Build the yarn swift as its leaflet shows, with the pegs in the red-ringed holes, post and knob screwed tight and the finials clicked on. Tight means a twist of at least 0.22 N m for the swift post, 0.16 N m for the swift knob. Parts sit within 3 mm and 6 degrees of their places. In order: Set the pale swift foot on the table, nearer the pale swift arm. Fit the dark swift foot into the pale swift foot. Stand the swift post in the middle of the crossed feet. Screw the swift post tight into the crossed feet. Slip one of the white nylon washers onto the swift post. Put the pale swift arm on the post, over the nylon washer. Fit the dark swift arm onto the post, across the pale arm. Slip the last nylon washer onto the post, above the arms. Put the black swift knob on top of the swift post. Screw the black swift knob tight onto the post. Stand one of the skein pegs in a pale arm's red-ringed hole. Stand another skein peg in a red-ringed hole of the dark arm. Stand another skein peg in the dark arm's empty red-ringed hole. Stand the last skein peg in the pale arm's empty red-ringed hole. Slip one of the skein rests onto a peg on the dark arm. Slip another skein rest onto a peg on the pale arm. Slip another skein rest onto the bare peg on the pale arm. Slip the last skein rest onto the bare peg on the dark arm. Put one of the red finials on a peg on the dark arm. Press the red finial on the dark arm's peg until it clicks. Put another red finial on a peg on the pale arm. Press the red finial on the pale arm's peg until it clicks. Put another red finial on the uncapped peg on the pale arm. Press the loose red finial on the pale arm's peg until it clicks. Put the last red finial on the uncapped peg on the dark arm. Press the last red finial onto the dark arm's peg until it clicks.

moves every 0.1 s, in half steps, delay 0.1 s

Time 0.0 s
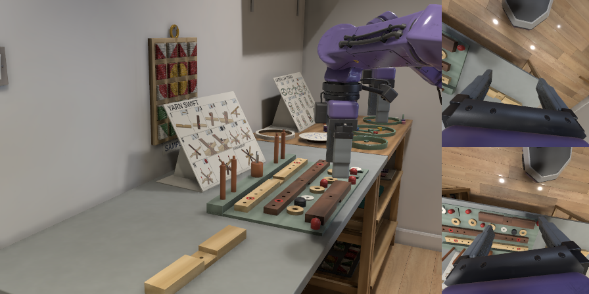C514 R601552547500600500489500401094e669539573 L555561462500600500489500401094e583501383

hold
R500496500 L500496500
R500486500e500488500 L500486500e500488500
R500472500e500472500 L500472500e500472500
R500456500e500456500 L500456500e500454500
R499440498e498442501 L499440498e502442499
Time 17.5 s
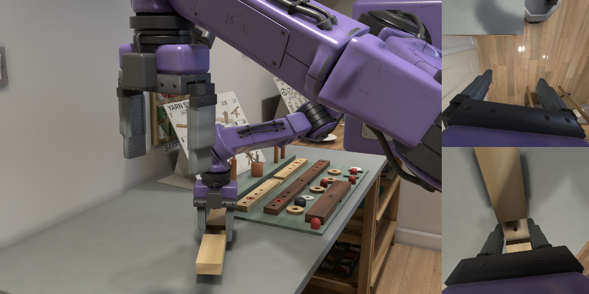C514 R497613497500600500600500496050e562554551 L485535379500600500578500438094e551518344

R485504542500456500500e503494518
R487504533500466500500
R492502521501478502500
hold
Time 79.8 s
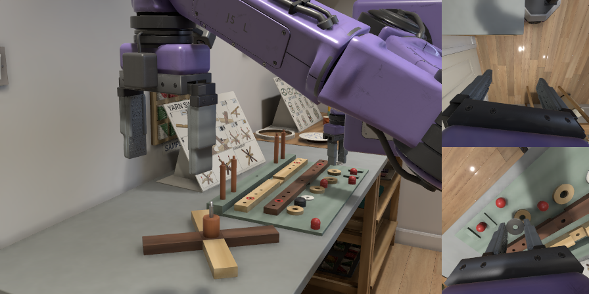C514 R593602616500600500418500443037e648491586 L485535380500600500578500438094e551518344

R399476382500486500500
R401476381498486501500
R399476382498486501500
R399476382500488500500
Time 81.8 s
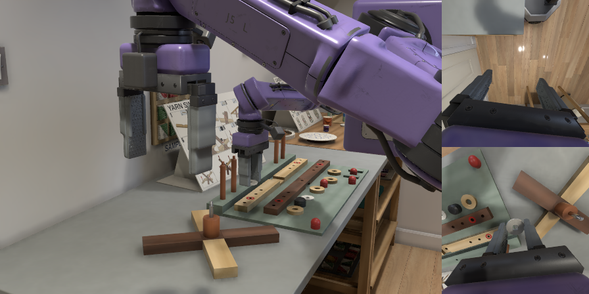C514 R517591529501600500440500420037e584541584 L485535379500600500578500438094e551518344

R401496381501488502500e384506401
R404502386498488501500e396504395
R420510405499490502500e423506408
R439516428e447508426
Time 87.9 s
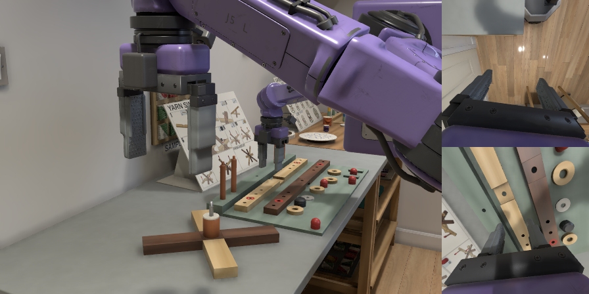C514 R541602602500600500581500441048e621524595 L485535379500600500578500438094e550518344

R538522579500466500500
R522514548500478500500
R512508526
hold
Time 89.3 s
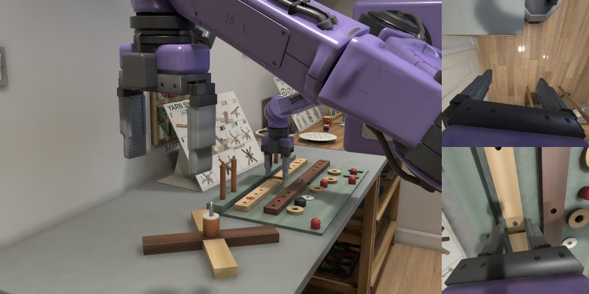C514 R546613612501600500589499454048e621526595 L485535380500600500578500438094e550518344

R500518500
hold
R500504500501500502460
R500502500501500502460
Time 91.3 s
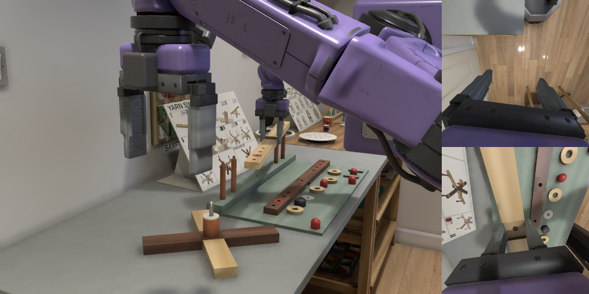C514 R536579593500600501598500479040e620519597 L485535380500600500578500438094e550518344

R432490361498444501500
R432494359498446501500e407550488
R434498359498444501500
R434496359498446501500
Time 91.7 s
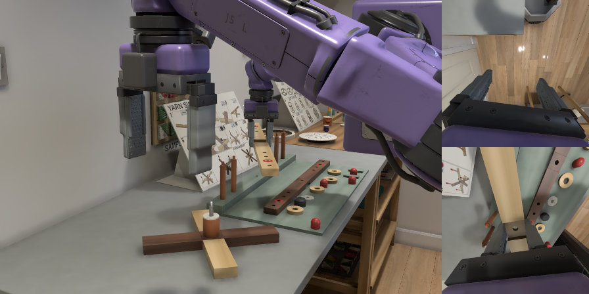C514 R526578573500600500600500508040e607526596 L485535380500600500578500438094e550518344

R434498359498446501500e390542467
R434498359501446502500e386540458
R434500359501446502500e385538450
R434502359501446502500e385534442
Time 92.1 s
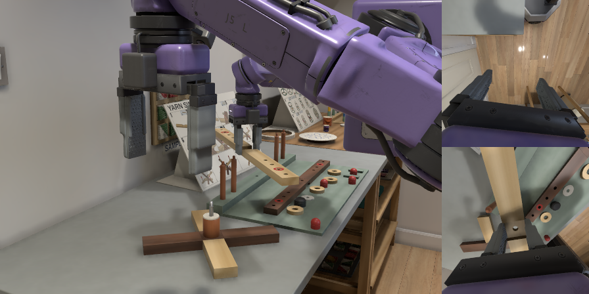C514 R516578552500600500594500535040e590532590 L485535380500600500578500438094e551518344

R434510359498446501500e389534432
R436518358498444501500e392534423
R436528358498444501500e398536413
R436534358499446502500e405536403
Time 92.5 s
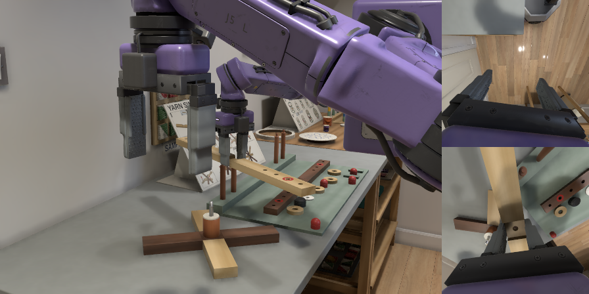C514 R506581531500600500580500561040e573537580 L485535380500600500578500438094e551518344

R434540361499446502500e411534395
R438542366501448502500e422532391
R452544391501458502500e443530406
R464544421499470502500
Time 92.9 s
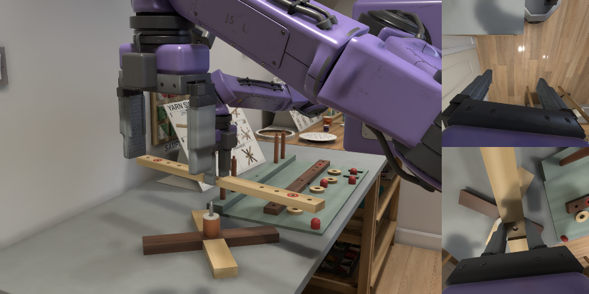C514 R496587512500600500560500580040e560542565 L484535379500600500578500438094e550518344

R480532454
R491520478498492501500
R498508492
hold
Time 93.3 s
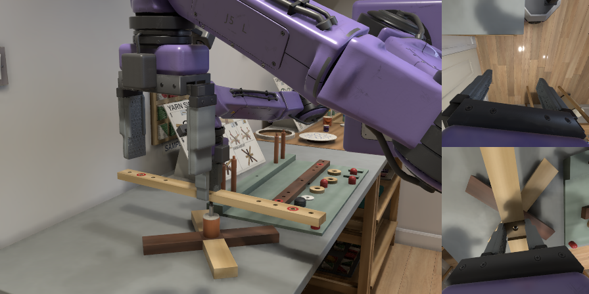C514 R494591506500600500554500584040e558544559 L485535380500600500578500438094e550518344

hold
hold
R505500496
R508504493
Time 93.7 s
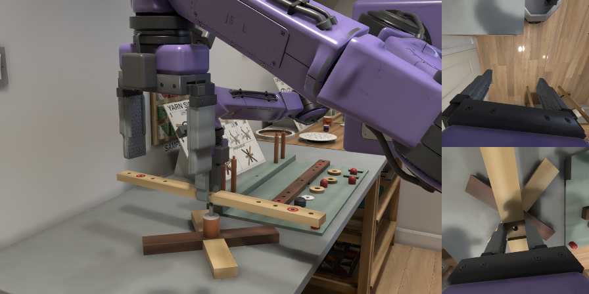C514 R493591506500600500554500584040e558544559 L484535379500600500578500438094e550518344

R510514493
R507522496
R505526496
R502526499
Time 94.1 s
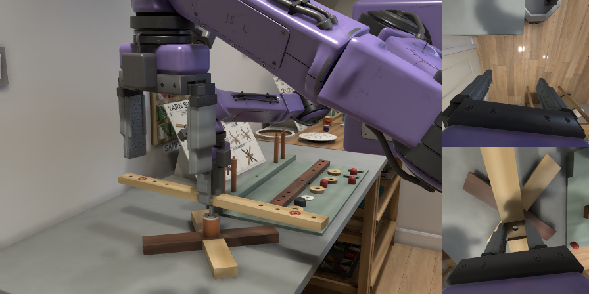C514 R495593505500600500554500584040e559545559 L485535379500600500578500438094e550518344

hold
hold
hold
hold
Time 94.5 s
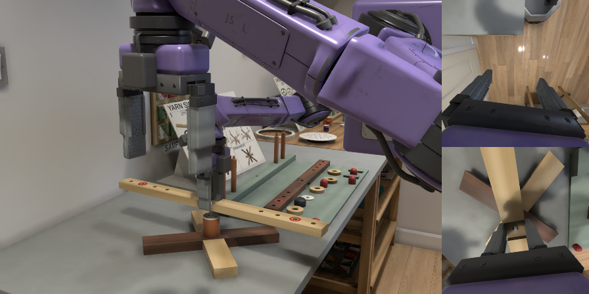C514 R495596505500600500554500584040e559546559 L485535379500600500578500438094e550518344

hold
R500510500e504510493
R500520500e506514492
R500528500e507518490
R500530500
hold
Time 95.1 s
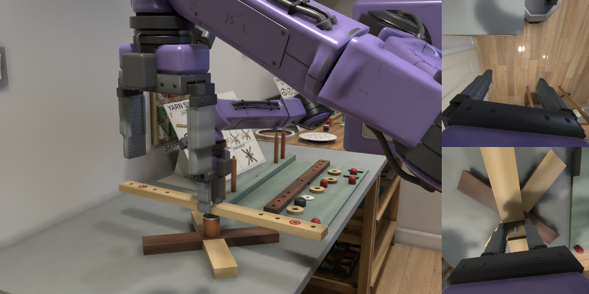C514 R495599505500600500554500584040e560548558 L485535379500600500578500438094e550518344

R502514499
hold
hold
hold
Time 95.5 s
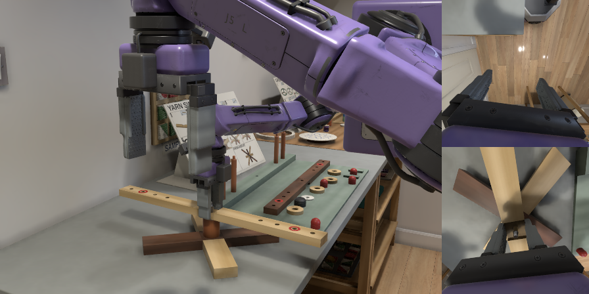C514 R495601505500600500554500584040e561549557 L485535379500600500578500438094e550518344

R500502500500498500510
hold
hold
R500500500500500500500
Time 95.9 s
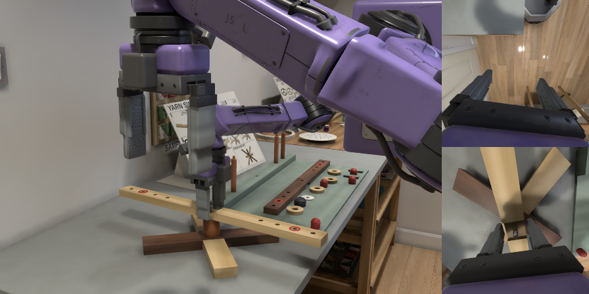C514 R495602505500600500554500584050e561549557 L485535379500600500578500438094e550518344

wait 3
R501480502
R504460505500502500500
R518434526500512500500e504476536
R536424552500524500500e522472562
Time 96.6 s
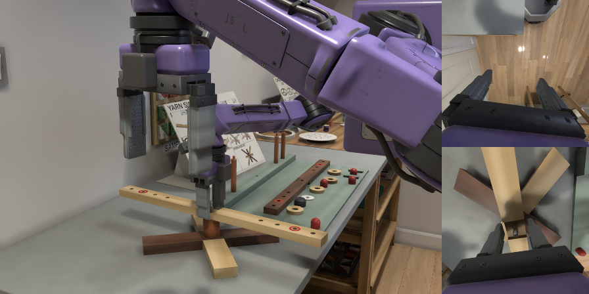C514 R495600505500600500554500584050e560548558 L485535379500600500578500438094e550518344

R558438583500538500500e547476584
R572462604499548498500e572480596
R582486616499554498500e591486598
R585502621499556498500e602488593
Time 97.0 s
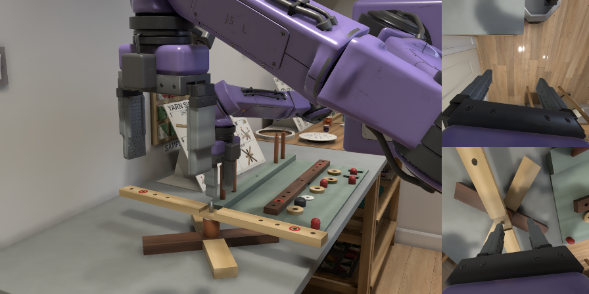C514 R503590516499600500568501573050e569544572 L485535379500600500578500438094e551518344

R587510620501558498500e611486586
R587514620501558498500e617480580
R588514622501558498500e621474571
R588514622499558498500e625468564
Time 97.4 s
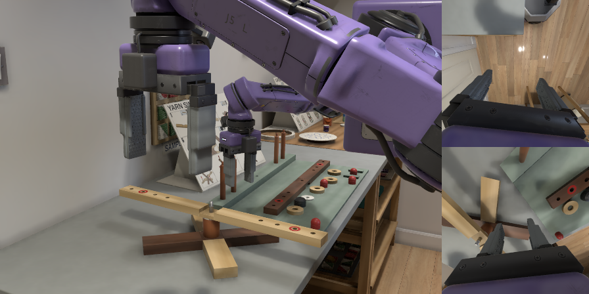C514 R515591534499600500586501550050e586542584 L485535379500600500578500438094e550518344

R588514624499558498500e627460557
R588516622499556498500e627454548
R588518622501556498500e624446539
R585520621502556499500e620438532
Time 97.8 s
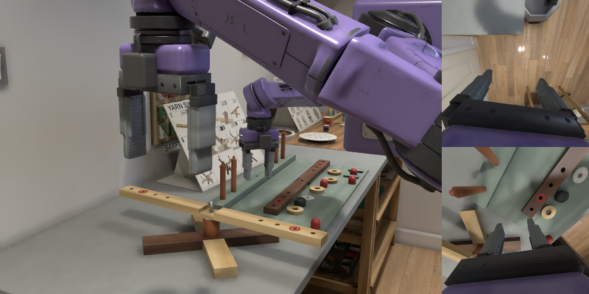C514 R528593551500600499597501523050e605536592 L485535380500600500578500438094e550518344

R585522621502556499500e615432523
R585526621502556499500e607426517
R585530621500556500500e598426509
R585534621500556500500
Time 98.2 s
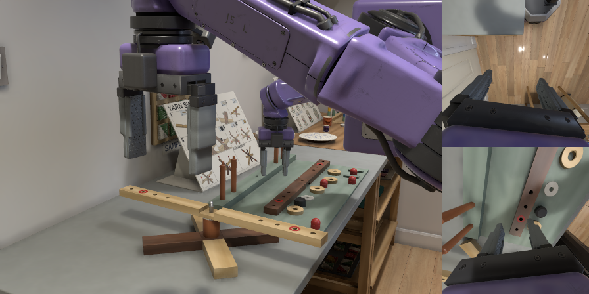C514 R541597569500600500600500494050e622525595 L485535379500600500578500438094e551518344

R585536621500556500500
R582536618500554500500
R569532601502546499500
R554528578502536499500
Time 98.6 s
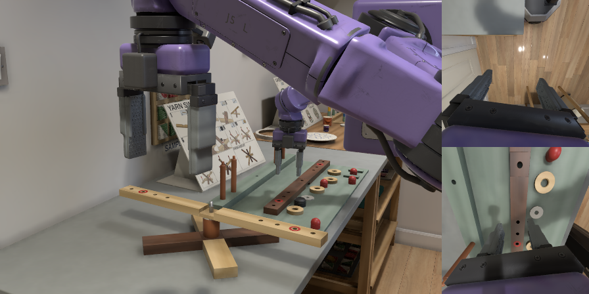C514 R554602587500600500594500466050e632515595 L485535379500600500578500438094e551518344

R533518549
R518510526500512500500
hold
hold
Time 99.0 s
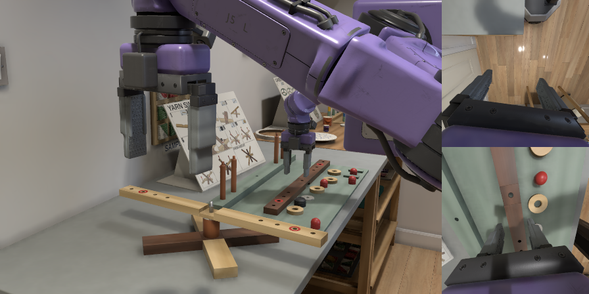C514 R559605594500600500589500455050e634512594 L485535380500600500578500438094e551518344

hold
hold
R500514500
R500528500
R500550500
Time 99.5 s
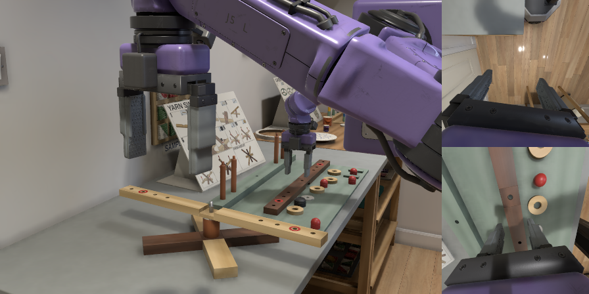C514 R559606595500600500589500454050e634513594 L485535379500600500578500438094e551518344

R500562500
R500562500500502500500
R500552500
R500534500
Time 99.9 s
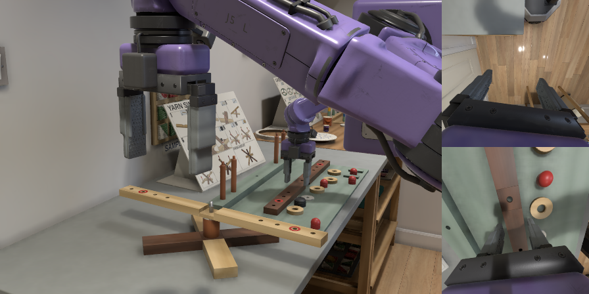C514 R559613595500600500589500454050e632516594 L485535379500600500578500438094e551518344

hold
hold
R500502500500500500460
R500500500500500500460
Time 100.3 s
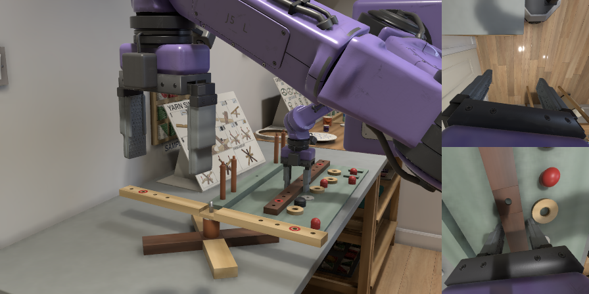C514 R559617595500600500588500453049e631519594 L485535379500600500578500438094e551518344

R500500500500500500461
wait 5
R499482498
R493464492
R473444464
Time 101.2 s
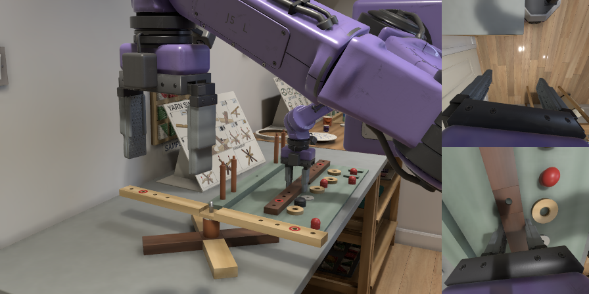C514 R559616594500600500588500453040e631518594 L485535380500600500578500438094e551518344

R450434429e484512503
R430430397500502500500e467536501
R420432382
R416432377500502500500
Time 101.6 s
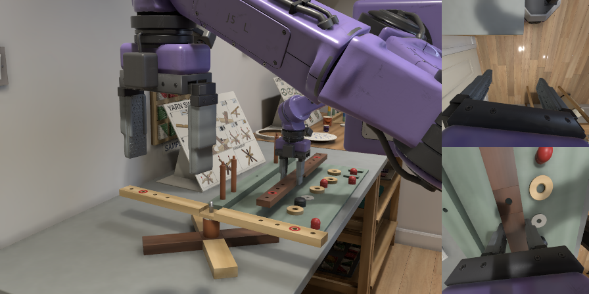C514 R551606583500600500588500452040e628521595 L485535379500600500578500438094e551518344

R413434373500502500500
R413432373500502500500e406564492
R413434373500502500500e392562486
R412436371500502500500e379558479
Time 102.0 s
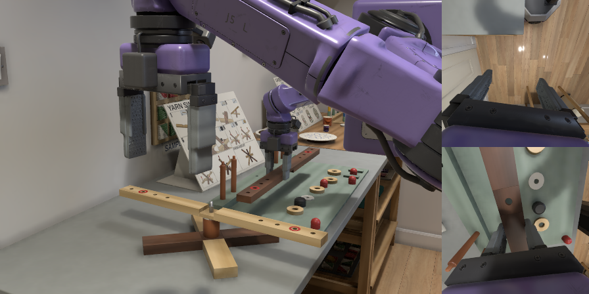C514 R538597564501600500587500451040e615530594 L485535380500600500578500438094e550518344

R412442369e371550473
R409454368501502502500e362544461
R408466364499502502500e358538450
R408478362499502502500e357532438
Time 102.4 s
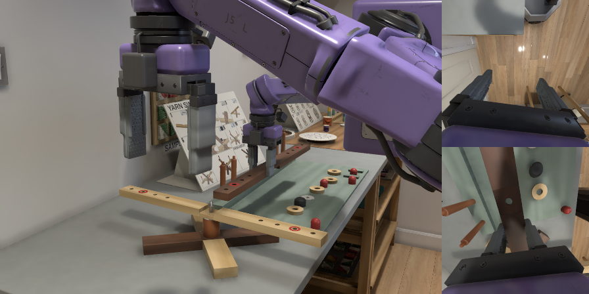C514 R524590545501600500586500449040e595537589 L485535380500600500578500438094e550518344

R407488360e358526427
R407492360500502500500e363518417
R407496360500502500500e368512405
R408496362501504502500e378508396
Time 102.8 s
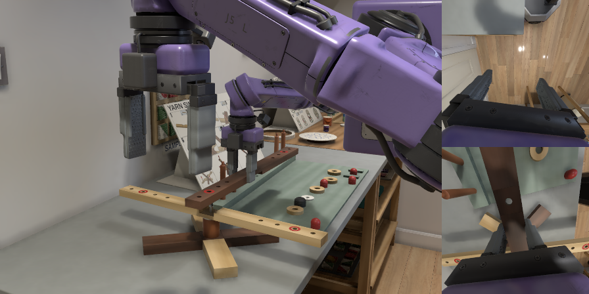C514 R512588527501600500586500448040e579540582 L485535380500600500578500438094e550518344

R407500360e388504387
R410504362501504502500e398502378
R411510368e409498374
R426514388e430496389
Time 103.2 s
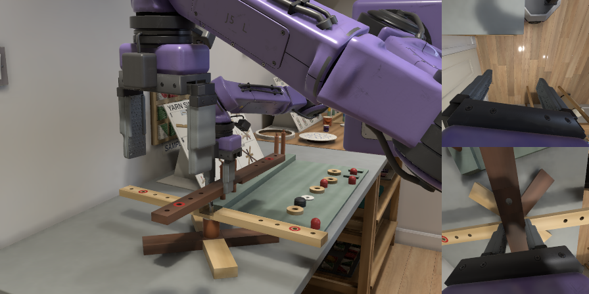C514 R496589505501600500584500446040e557541561 L485535379500600500578500438094e551518344

R444516414499502502500e453498412
R466510447
hold
R493502492
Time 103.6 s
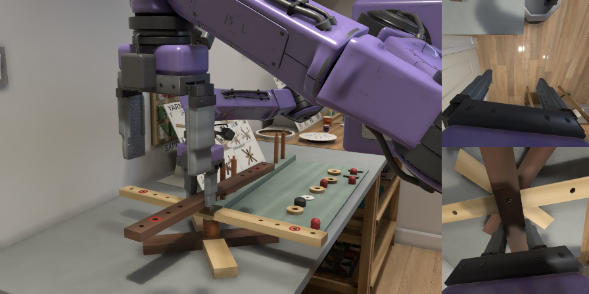C514 R489591494500600500584500446040e551541550 L484535379500600500578500438094e551518344

hold
hold
R500500500502500499500
R500500500
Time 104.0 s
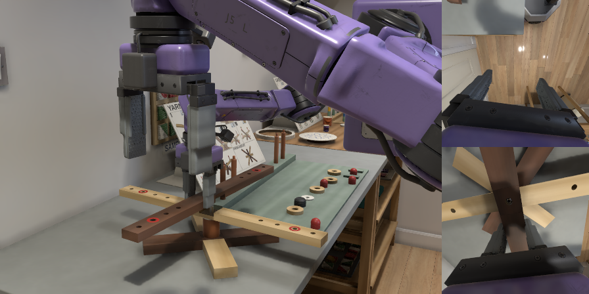C514 R488591494500600499584500446040e551541550 L485535380500600500578500438094e551518344

R498506501503500497500
R494512500
R493522498503500497500
R495530497
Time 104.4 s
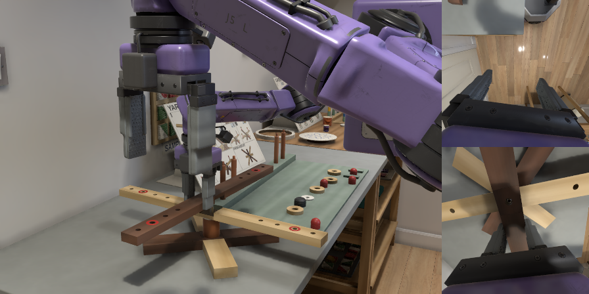C514 R488592493501600501584500446040e551541548 L485535380500600500578500438094e551518344

R498534501e505516490
R500532500
R501524502
hold
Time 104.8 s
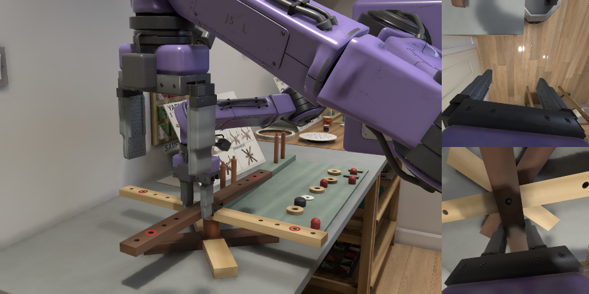C514 R487597493501600501584500446040e551542547 L485535379500600500578500438094e551518344

R502508499
hold
hold
R504504499498502499500
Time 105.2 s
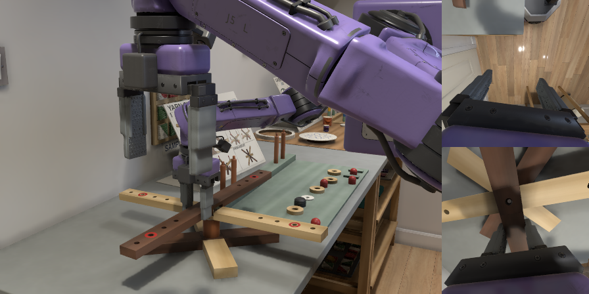C514 R487597493500600502584501446040e551543546 L485535379500600500578500438094e550518344

R506500498
hold
hold
R504504499
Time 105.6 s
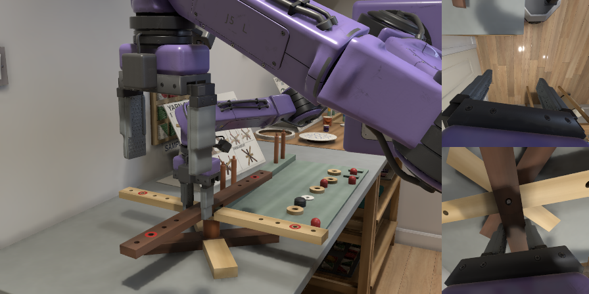C514 R488597493500600502584501445040e551543547 L485535379500600500578500438094e550518344

R502506499
R501504502
hold
hold
R498502501511498503500
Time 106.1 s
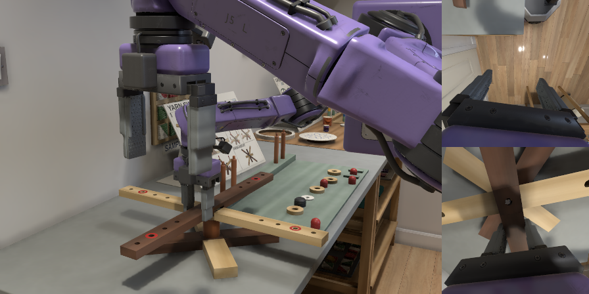C514 R488598493501600501584500445040e551543547 L485535379500600500578500438094e550518344

R496506501518498505500
R496508501518498505500
R498508501
R500506500
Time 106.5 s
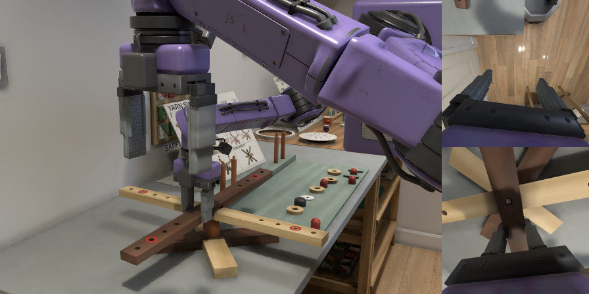C514 R487599493499600508584505446040e550542545 L485535379500600500578500438094e550518344

R502504499
R504502501
R507500502
hold
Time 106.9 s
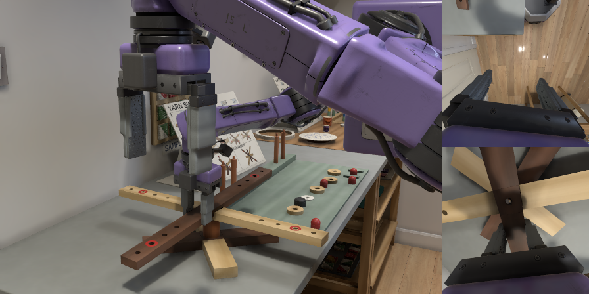C514 R487600493499600510584506446040e550542545 L485535380500600500578500438094e550518344

R504500501498500499500
R502500501493500498500
R502502501491500496500e509510504
R502502499491502496500
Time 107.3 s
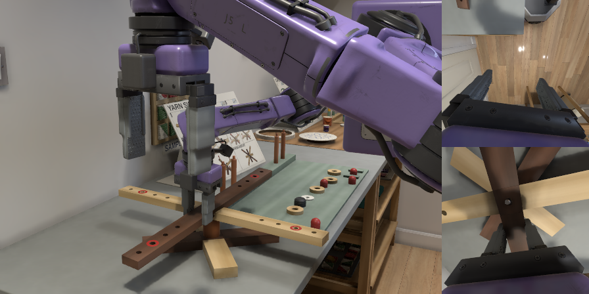C514 R488600493499600508584505447040e551543546 L484535379500600500578500438094e550518344

hold
hold
hold
R502498501
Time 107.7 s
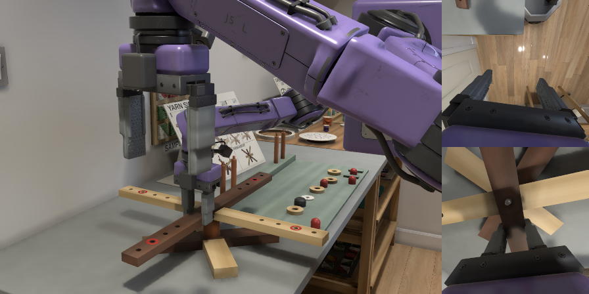C514 R488600493500600504584503446040e551544546 L484535379500600500578500438094e551518344

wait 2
R502502499498500499500
R500506500495500497500
R500508500
hold
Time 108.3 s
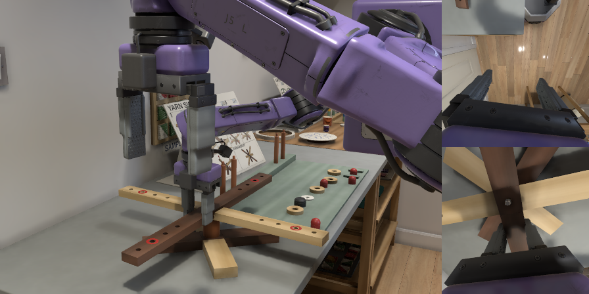C514 R488601493500600503584501446040e552544546 L485535379500600500578500438094e551518344

hold
hold
hold
R500498500500500500510
